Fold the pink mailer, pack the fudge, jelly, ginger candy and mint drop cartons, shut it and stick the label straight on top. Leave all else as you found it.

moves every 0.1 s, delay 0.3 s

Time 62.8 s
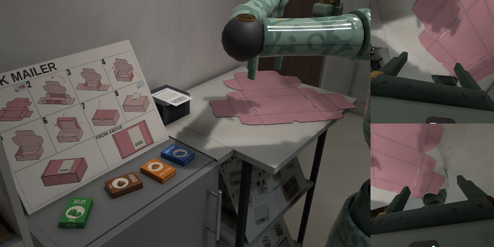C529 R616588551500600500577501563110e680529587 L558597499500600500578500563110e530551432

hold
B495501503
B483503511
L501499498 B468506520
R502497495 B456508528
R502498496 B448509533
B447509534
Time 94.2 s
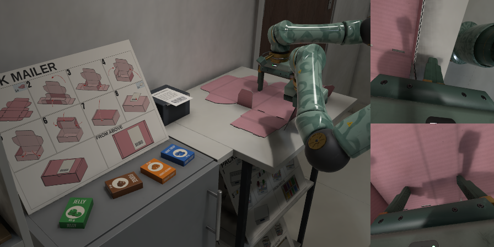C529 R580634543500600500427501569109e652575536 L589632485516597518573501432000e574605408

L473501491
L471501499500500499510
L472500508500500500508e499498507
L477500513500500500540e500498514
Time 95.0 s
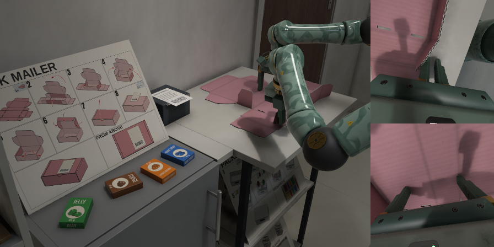C529 R580634543500600500427501569109e652575536 L574632485517597518573500431027e572603407

L519501521
L520500522500500500486
L519500520e509503520
L515500516500500500480
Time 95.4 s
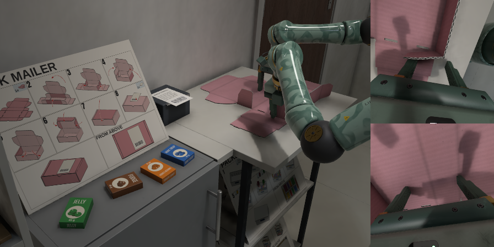C529 R580634543500600500427501569109e652575536 L576632490516597518573500431064e573603414

L510500511
L506500507
hold
hold
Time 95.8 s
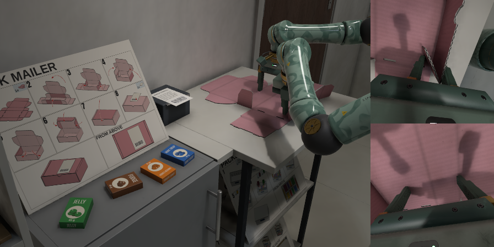C529 R580634543500600500427501569109e652575536 L585632499516597517573500432030e576603422

L499501501500500500481
hold
hold
hold
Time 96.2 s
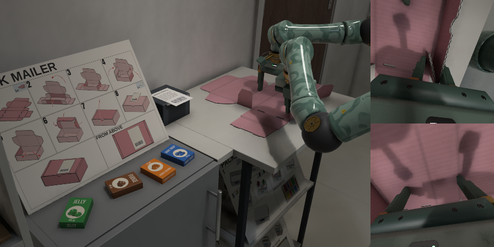C529 R580634543500600500427501568110e652575536 L586632501516597517573500431030e577603424

L500500500
hold
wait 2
L494499498500500499534
L488495495
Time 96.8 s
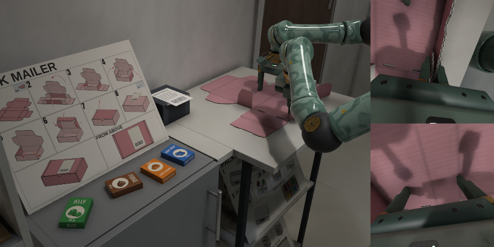C529 R580634543500600500427501568110e652575536 L586632501516597517573500431011e577603424

L482486494
L481475495
L482464492
R500506500 L485459491500500501503e478472497
